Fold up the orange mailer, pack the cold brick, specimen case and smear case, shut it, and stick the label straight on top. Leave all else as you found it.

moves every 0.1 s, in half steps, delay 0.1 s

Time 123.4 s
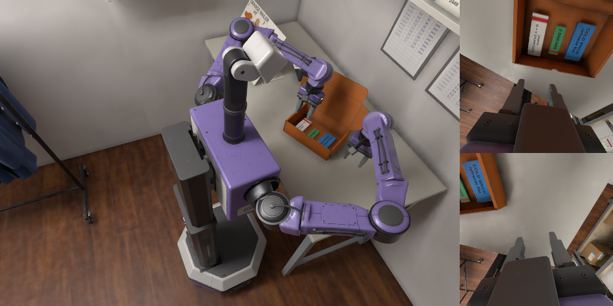C555 R622730401500600500576500435050e604678319 L582730460490599490572500431047e513662504

B516500519
R501500503 B531501538
L507504505 B539502553
R508506512 B535502552
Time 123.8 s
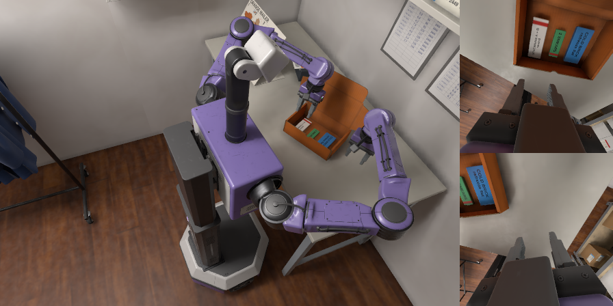C555 R625729406501600501578500437050e611678324 L583729463491599490574500433047e515662506

B520501534
R491494495
R485492485
R488492484
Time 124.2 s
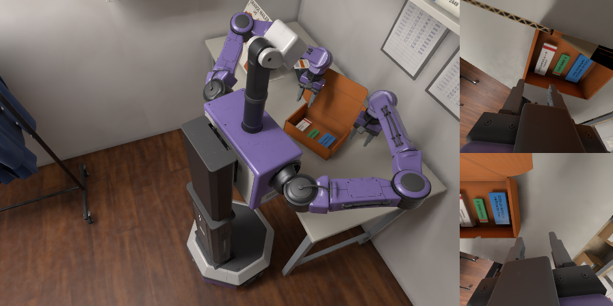C555 R632731426499600499584500445050e625677341 L585731479491599488581500441047e510662512

L502498497
hold
hold
hold
